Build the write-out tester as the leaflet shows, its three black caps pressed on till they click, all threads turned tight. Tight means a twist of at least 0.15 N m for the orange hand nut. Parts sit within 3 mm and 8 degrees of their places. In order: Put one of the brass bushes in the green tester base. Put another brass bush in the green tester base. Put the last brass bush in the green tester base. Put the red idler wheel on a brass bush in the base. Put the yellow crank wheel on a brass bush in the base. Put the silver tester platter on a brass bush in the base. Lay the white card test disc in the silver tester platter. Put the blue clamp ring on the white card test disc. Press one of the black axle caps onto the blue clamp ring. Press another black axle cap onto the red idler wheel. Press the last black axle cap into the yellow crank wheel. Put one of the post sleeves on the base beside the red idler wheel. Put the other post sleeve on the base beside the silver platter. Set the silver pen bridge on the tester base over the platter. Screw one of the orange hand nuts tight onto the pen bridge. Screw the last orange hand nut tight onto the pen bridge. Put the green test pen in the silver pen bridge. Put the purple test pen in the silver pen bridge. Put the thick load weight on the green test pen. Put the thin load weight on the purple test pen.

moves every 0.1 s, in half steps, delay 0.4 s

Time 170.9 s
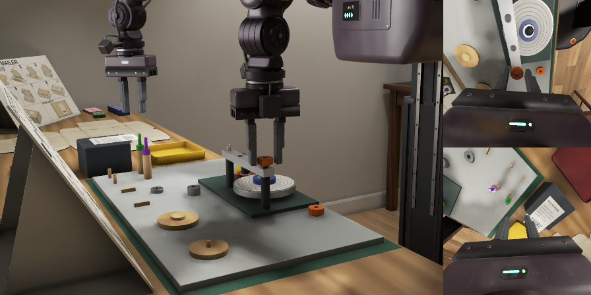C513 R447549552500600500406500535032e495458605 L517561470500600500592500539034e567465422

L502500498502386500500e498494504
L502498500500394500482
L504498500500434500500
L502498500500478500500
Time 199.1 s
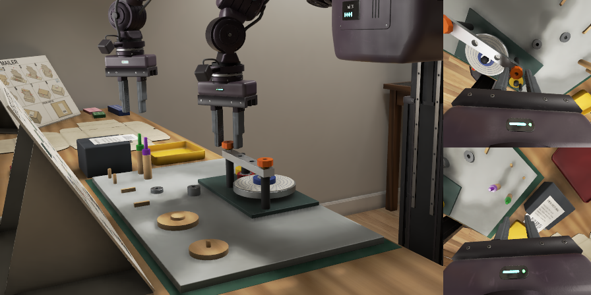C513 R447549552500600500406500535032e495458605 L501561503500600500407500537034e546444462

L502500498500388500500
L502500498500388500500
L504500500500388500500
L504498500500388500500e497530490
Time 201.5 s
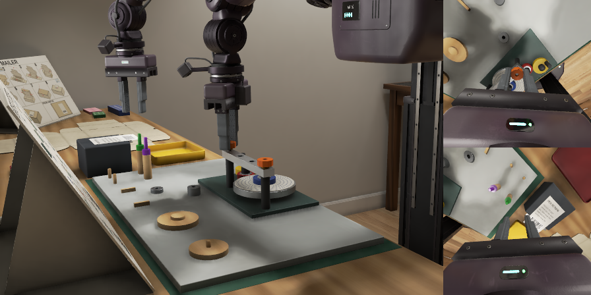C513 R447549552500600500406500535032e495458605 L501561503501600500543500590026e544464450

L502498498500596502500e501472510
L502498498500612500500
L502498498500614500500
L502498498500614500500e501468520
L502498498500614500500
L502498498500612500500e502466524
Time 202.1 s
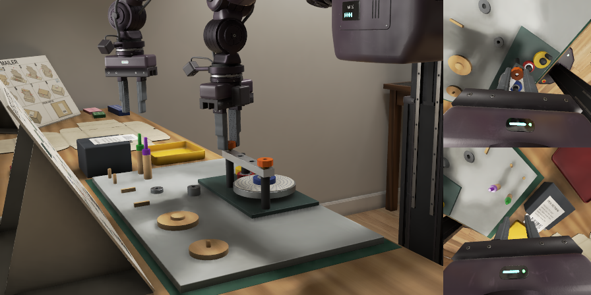C513 R447549552500600500406500535032e495458605 L501561503501600500580500561026e545460452

L502498498500612500500
L502498498500614500500
L502498498500614502500e502470530
L500498498500614502500
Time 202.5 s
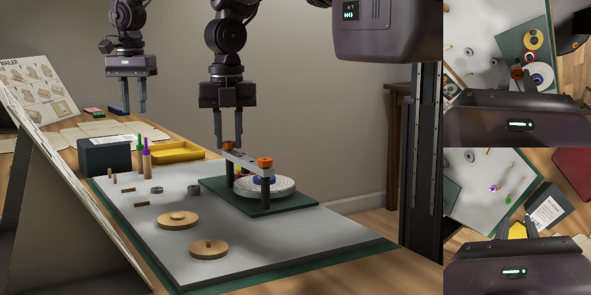C513 R447549552500600500406500535032e495458605 L501561503500600500597500477026e545452456

L500498498500614500500
L500498498500612500500e499494510
L500498498500612502500e498502502
L500498500500612502500e498502502
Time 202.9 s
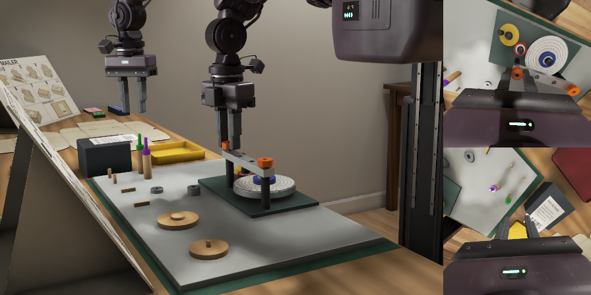C513 R447549552500600500406500535032e495458605 L502561503500600500545500411026e546445462

L500498500500614502500e498506498
L500498500500614502500e498506498
L500498500500614500500e500498506
L502498500500614500500e500500504
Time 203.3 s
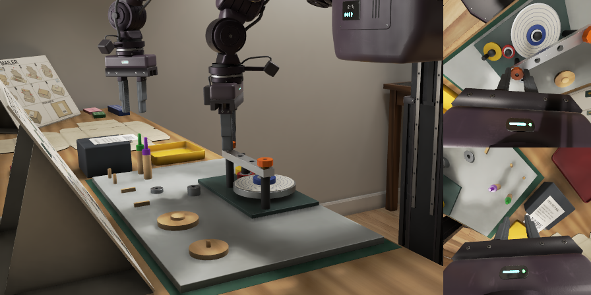C513 R447549552500600500406500535032e495458604 L502561503500600500460500408026e546444463

L502498500500612502500e498506498
L502498500500612500500e498504500
L502498500500614500500e497498508
L502498500500614500500
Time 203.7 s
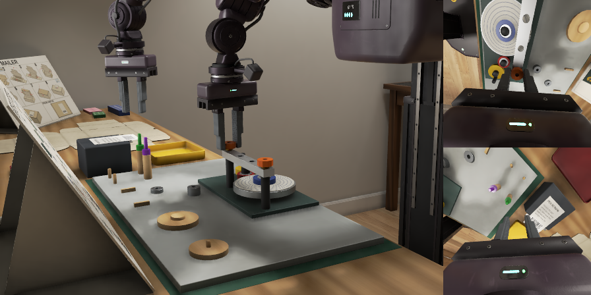C513 R447549552500600500406500535032e495458605 L501561503500600500407500462026e547443464

L502498500500606500510
L502498500500564500508
L502498500500522500500
hold
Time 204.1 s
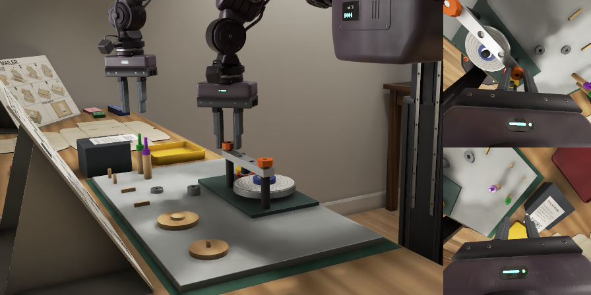C513 R447549552500600500406500535032e495458605 L501561503500600500417500556026e547442465

hold
hold
hold
hold
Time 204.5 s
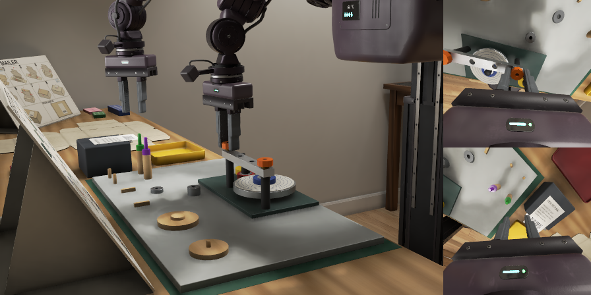C513 R447549552500600500406500535032e495458605 L501561503500600500446500584034e547440468

L504498498502450500500
L504498498502402500500
L502500498500386500500
L502500498500386500500
L502500500500386500500
L502498500500386500500
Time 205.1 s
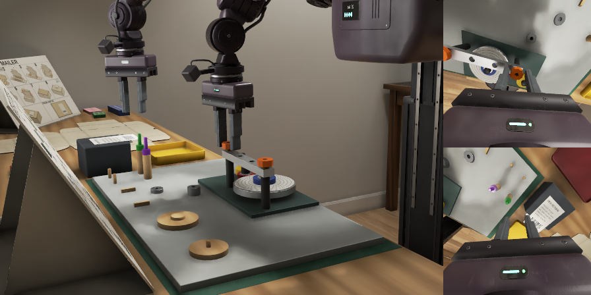C513 R447549552500600500406500535032e495458605 L501561503500600500433500574034e547441466

L504498500500386500500
L504500498500386500500e495532484
L502500498500386500500
L502498500500386500500
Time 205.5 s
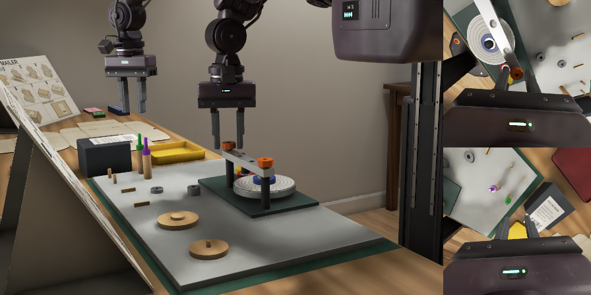C513 R447549552500600500406500535032e495458605 L501561503500600500401500485034e546450457

L502498500500386500500
L502500498500386500500
L504500498500386500500e497530492
L504498498500386500500e496522498
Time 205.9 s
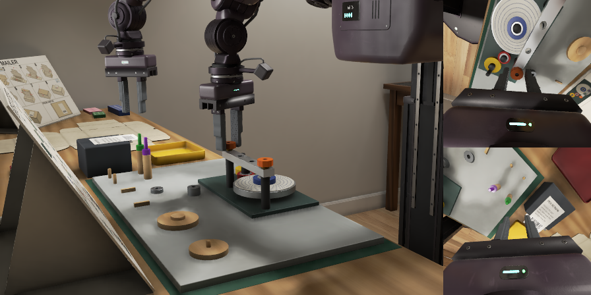C513 R447549552500600500406500535032e495458605 L501561503500600500440500420034e545456454

L502498500500386500500e498508500
L502500500500386500500e498500506
L504498500500386500500e498504504
L504498500500386500500e498500504
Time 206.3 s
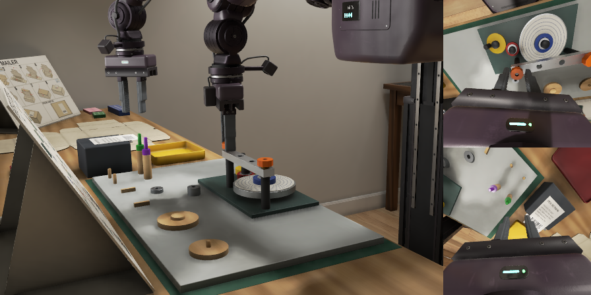C513 R447549552500600500406500535032e495458605 L501561503500600500535500406034e545464450

L502498498500386500500e498506502
L502498498500386500500e498506502
L502500500500386500500e498504502
L504500500500386500500e498498506
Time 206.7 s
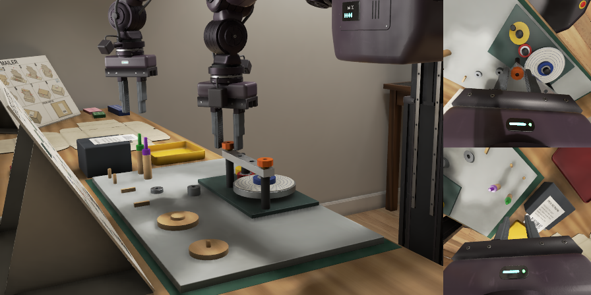C513 R447549552500600500406500535032e495458605 L501561503500600500595500468034e545464450

L504500500500386500500e500500500
L502498500502386500500e500504498
L502498498502386500500
L504498498500394500482e498524496
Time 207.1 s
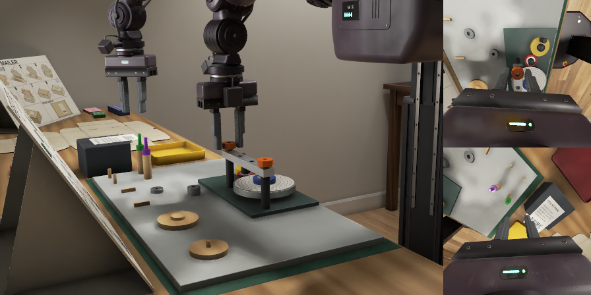C513 R447549552500600500406500535032e495458605 L501561503500600500590500543034e544464450

L504500498500434500500
L502500498500478500500
hold
hold
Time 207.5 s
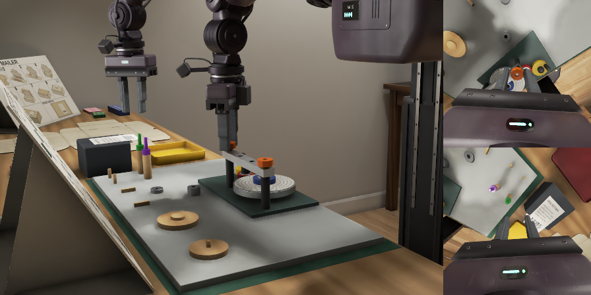C513 R447549552500600500406500535032e495458605 L501561503500600501524499597034e545466449

hold
hold
hold
hold
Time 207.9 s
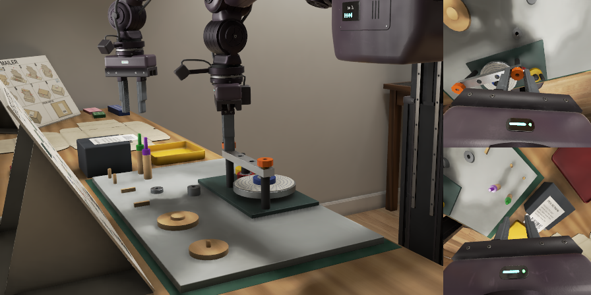C513 R447549552500600500406500535032e495458605 L501561503500600500495500600026e545468448

L504498498500548500500
L504498498500598500500
L502498498500614500500e499466514
L502498498500614500500
L502498498500614500500
L502498498500614502500e501466518
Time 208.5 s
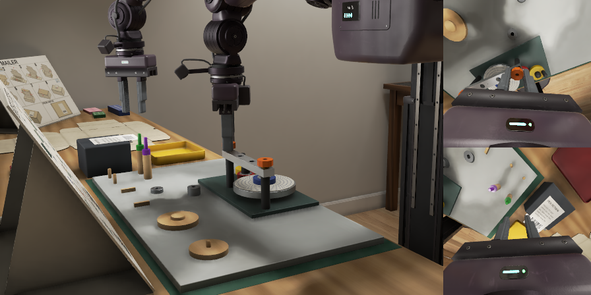C513 R447549552500600500406500535032e495458605 L501561503500600500531500595026e545466449

L502498498500614502500
L502498498500616502500
L502498498500614502500e502468524
L502498498500614502500
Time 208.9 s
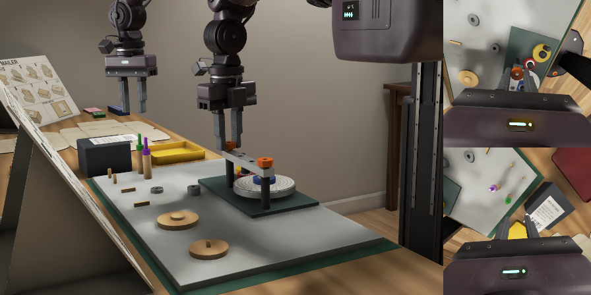C513 R447549552500600500406500535032e495458605 L501561503500600500593499536026e545458453

L502498498500614502500
L500498498500614502500e502468530
L500498498500614502500
L500498498500614502500e503482520
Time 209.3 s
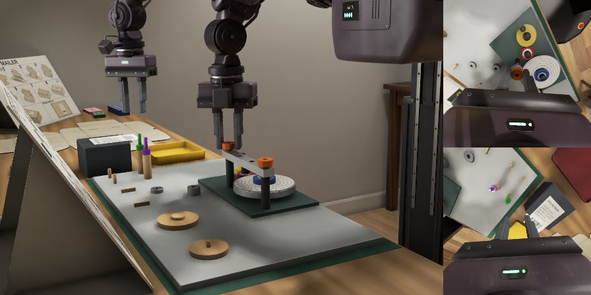C513 R447549552500600500406500535032e495459605 L502561503501600500587499450026e545451457

L500498498500614502500e501494508
L500498498502614502500e500500502
L500498500502614502500e498502502
L500498500502614502500e498504500
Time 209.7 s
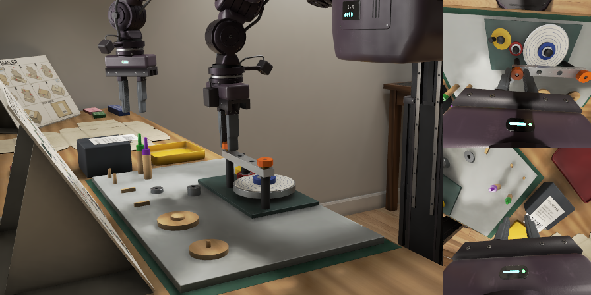C513 R447549552500600500406500535032e495458605 L502561503501600500528499404026e546445462

L500498500502614500500e498506496
L500498500502614500500e498504498
L502498500502614500500e498502500
L502498500500614500500e498504500
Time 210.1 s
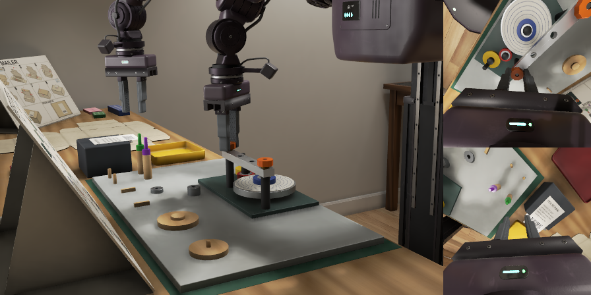C513 R447549552500600500406500535032e495458605 L502562503500600500435500424026e546444464

L502498500500614500500e498506498
L502498500500614500500
L502498500500614500500
L502498500500608500510
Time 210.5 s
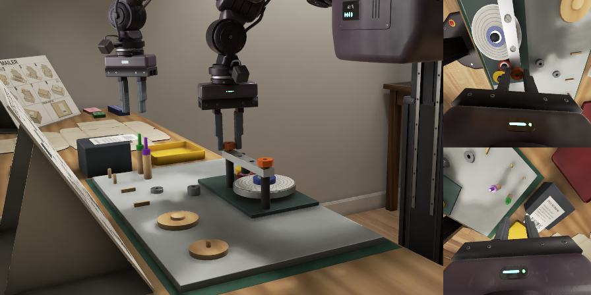C513 R447549552500600500406500535032e495458605 L501562503500600500400500492026e546444464

L502498500500566500508
L502498500500522500500
hold
hold
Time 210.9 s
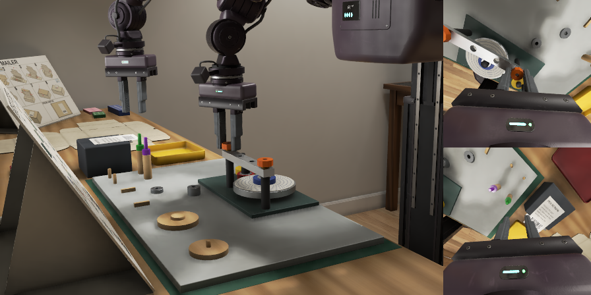C513 R447549552500600500406500535032e495458605 L501562503500600500437500578026e547440468

hold
hold
hold
L504498498500450500500
L504498498500400500500
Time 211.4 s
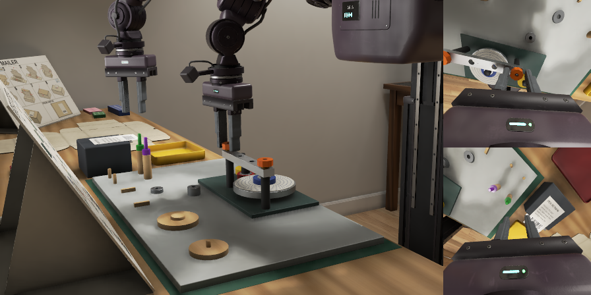C513 R447549552500600500406500535032e495458605 L501562503500600500445500584034e548439469

L502498498500386500500
L502500500500386500500
L502500500500386502500
L502498500500386500500
L502498498500386500500
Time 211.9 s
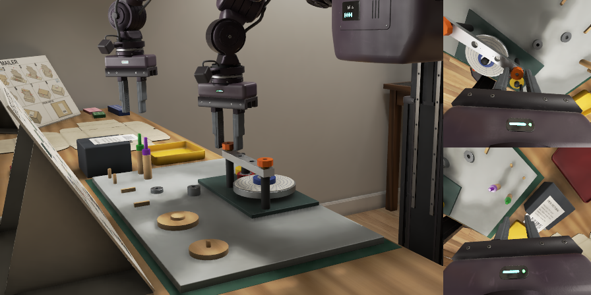C513 R447549552500600500406500535032e495458605 L501561503500600500407500538034e547444463

L504500498500386500500
L504500500500386500500
L502498500500386500500
L502498498500386500500
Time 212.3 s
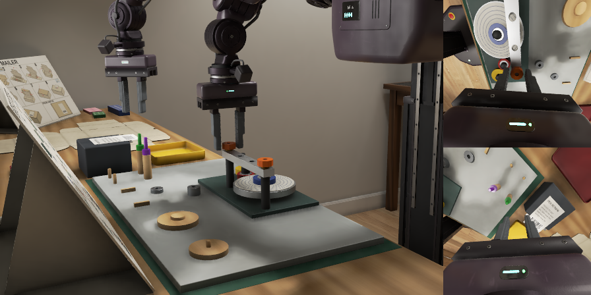C513 R447549552500600500406500535032e495458605 L501561503500600500412500452034e545451456

L502500498500386500500e497532488
L504500500500386500500
L504498500500386500500
L502498498500386500500e498510500
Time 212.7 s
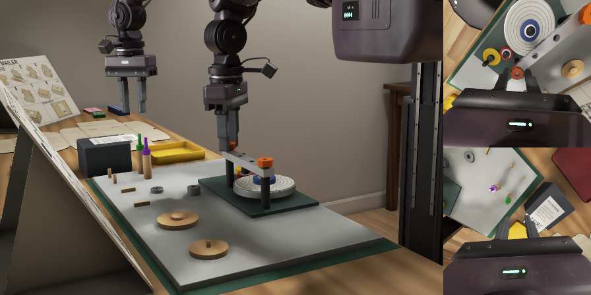C513 R447549552500600500406500535032e495458605 L501561503500600500481500402034e545460451

L502500500500386500500e498498506
L502498500500386500500e498500506
L504498500500386500500e498498506
L504498500500386500500e498502504
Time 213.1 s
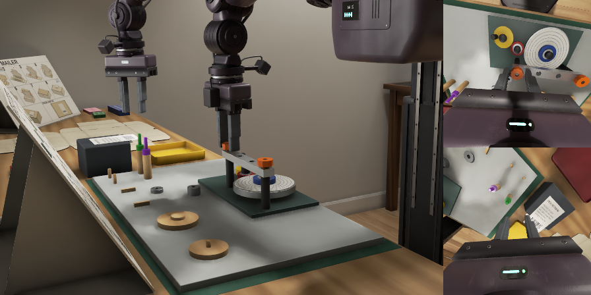C513 R447549552500600500406500535032e495458605 L501561503500600500564500424034e545465449

L504498500500386500500e498502504
L502500498500384500500e498508502
L502500498500386500500e498502504
L502498498500386500500e498504502
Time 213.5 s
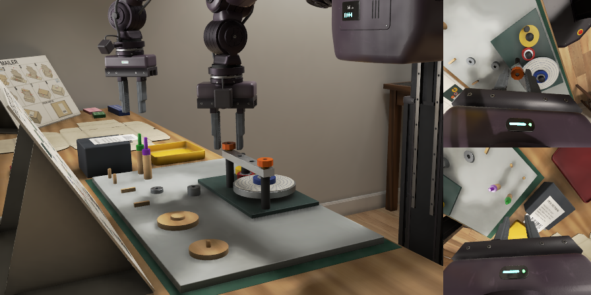C513 R447549552500600500406500535032e495458605 L501561503500600500600500501034e545464450

L502498500500386500500e498504502
L504500500502386500500e498510502
L504498498500394500482
L502498498500434500500
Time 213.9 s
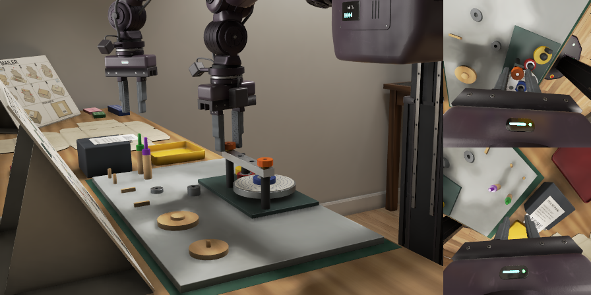C513 R447549552500600500406500535032e495458605 L501562503500600500571500571034e545464450

hold
hold
hold
hold
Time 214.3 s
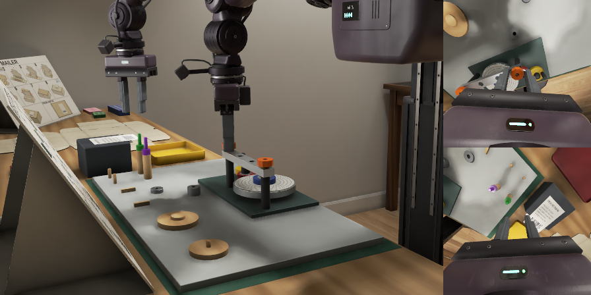C513 R447549552500600500406500535032e495458605 L501561503500600500495500600034e544467449

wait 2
L504498498500548500500
L504498498500598500500e499474510
L504498498500614500500
L504498498500614500500e499468516
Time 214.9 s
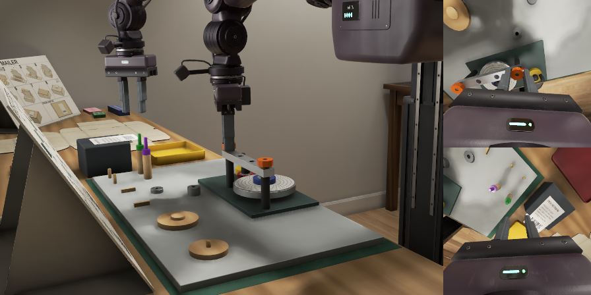C513 R447549552500600500406500535032e495458605 L501561503500600500494500600026e544468449

L502498498500614500500
L502498498500614500500
L502498498500614500500e500466522
L502498498500616500500
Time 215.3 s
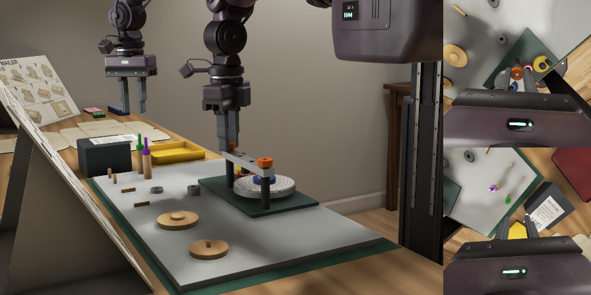C513 R447549552500600500406500535032e495458605 L501562503500600500560500580026e544463450

L502498498500614502500
L502498498500614502500e504464526
L502498498500614502500
L500498498500614502500
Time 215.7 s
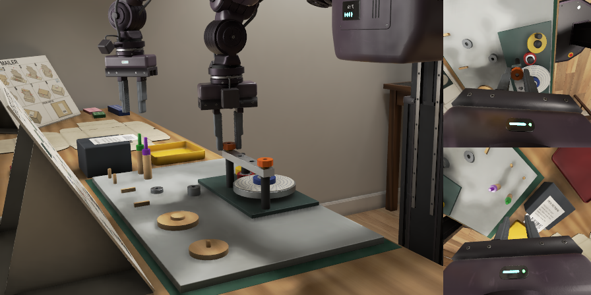C513 R447549552500600500406500535032e495458605 L501562503501600500600499493026e545454455

L500498498500616502500
L500498498500614502500e501486518
L500498498500614502500e500498504
L500498498500614502500e498504500
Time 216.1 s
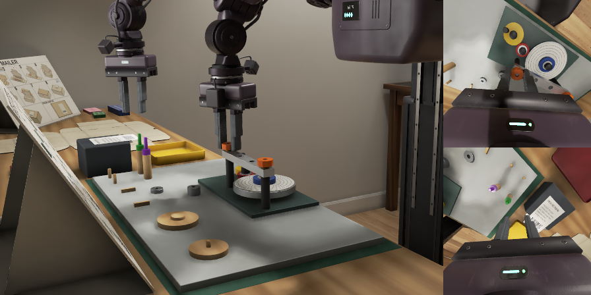C513 R447549552500600500406500535032e495458605 L502562503501600500558499419026e546447461

L500498500500614502500e500500504
L500498500500614500500e497500508
L500498500500614500500e498504500
L500498500500614500500e498504498
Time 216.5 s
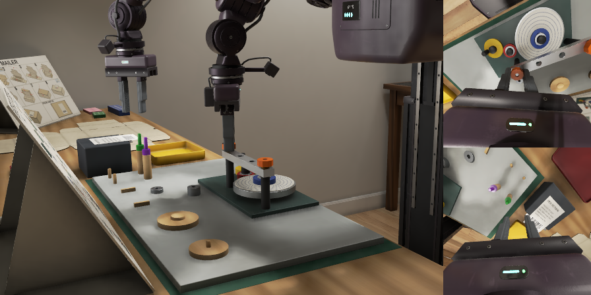C513 R447549552500600500406500535032e495458605 L502562503500600500474500404026e546444463

L500498500500614500500e498504500
L502498500502616500500e498500504
L502498500500614500500e498502502
L502498500500614500500e498506498
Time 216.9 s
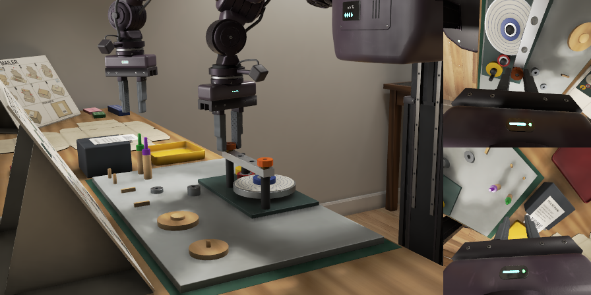C513 R447549552500600500406500535032e495458605 L502562503500600500409500459026e546444463

L502498500500616500500
L502498500500608500510
L502498500500568500508
L504498500500526500500
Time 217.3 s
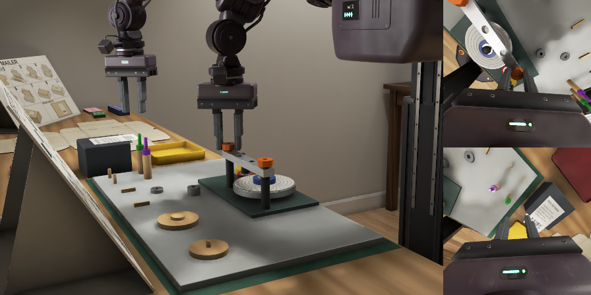C513 R447549552500600500406500535032e495458605 L501562503500600500410500544026e546444463

hold
hold
hold
hold
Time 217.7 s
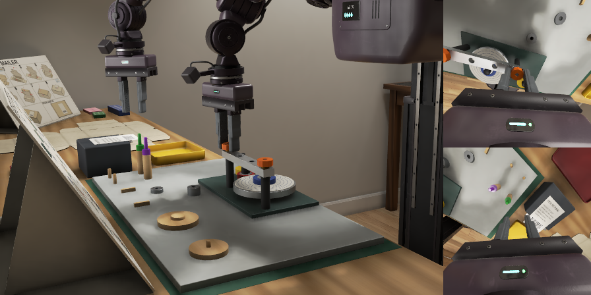C513 R447549552500600500406500535032e495458605 L501562503500600500443500583027e547441467

hold
L502478498
L504460494500496500500
L514460479500478500500
L523472460500458500500
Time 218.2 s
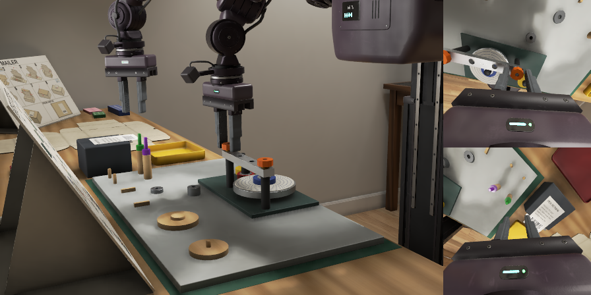C513 R447549552500600500406500535032e495458605 L501562503500600500444500583034e547441467

L528482440500442500500
L533492430500430500500e528510424
L537494426500424500500e530526410
L537494426500424500500e536528414
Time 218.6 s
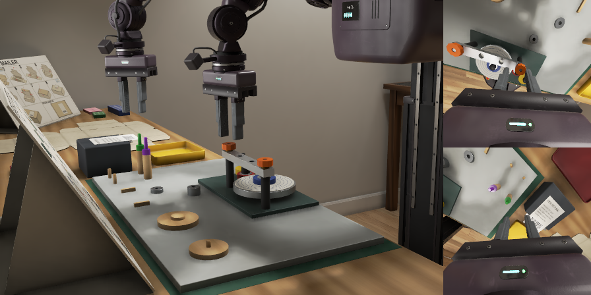C513 R447549552500600500406500535032e495458605 L503555500500600500435500576034e550437464

L537494426500426500500e542534417
L537494428500426500500
L537496428500426500500e549526435
L537494428500426500500e553534438
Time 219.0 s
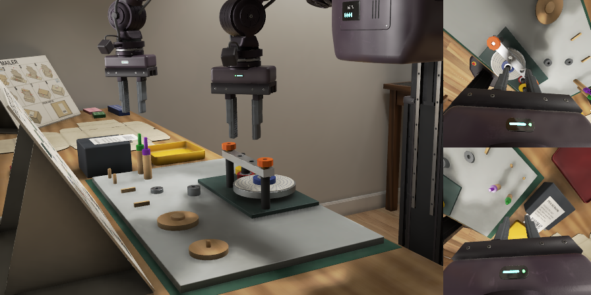C513 R447549551500600500406500535032e495458605 L511553482500600500403500524034e560440442

L537494426500424500500e556532444
L537494426500426498500e555522458
R504490496 L535494426500426498500e557516464
R507488492 L535494426498424500500e558514468
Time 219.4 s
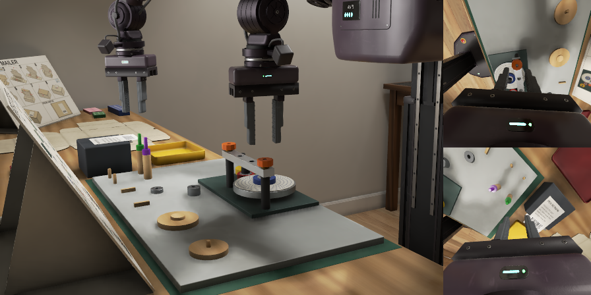C513 R447549552500600500406500535032e495458605 L518551466499600501406500467034e572446426

R511510481 L537494428498424500500
R514540473 L537494428500426500500
R514562469 L535494430500428500500
R514566473 L533496434498434500500
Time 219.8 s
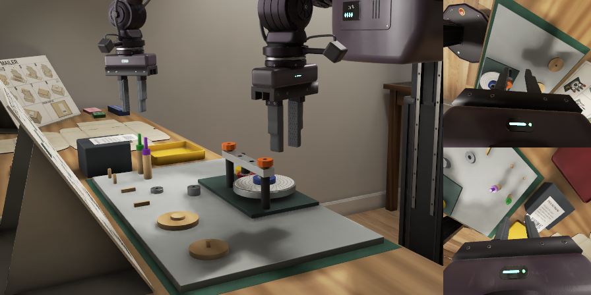C513 R447548551500600500406500535032e495458604 L526550450500600500440500420034e586451417

R509552485 L524496452498450500500
R504532496 L516496471500468500500
R502516502 L509496489500486500500
R502504502
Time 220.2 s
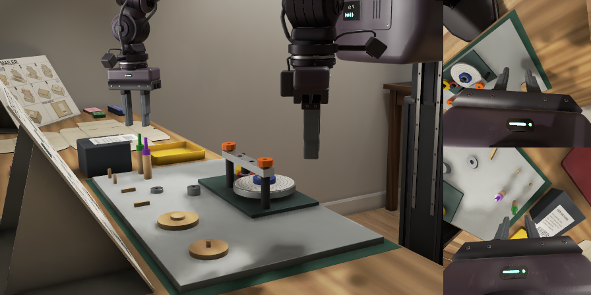C513 R450558545500600501406500535032e493462601 L533549436500600500486500401034e597454412

hold
hold
hold
hold
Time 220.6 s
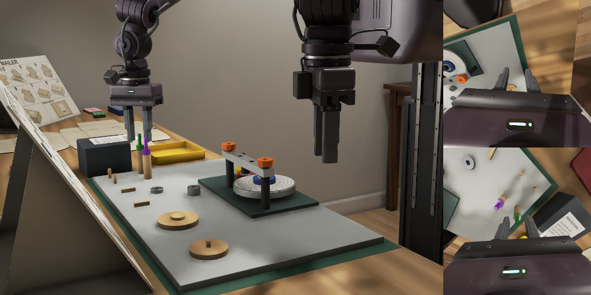C513 R450564543500600500406500535032e492466598 L535549430499600500506500400034e604457410

hold
R502498502 L502498504
hold
L500498502
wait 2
R502508502
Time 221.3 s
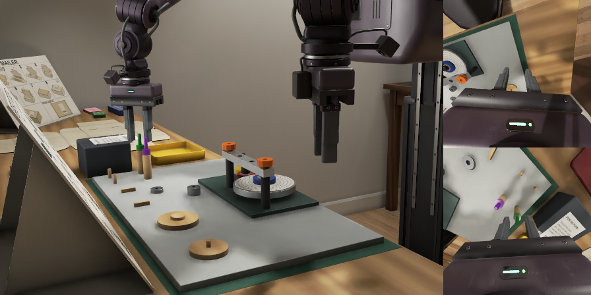C513 R450564543500600500406500535032e492466599 L535549430500600500506500400034e603457411

R502518502
R502522502
R502516500
R502508500
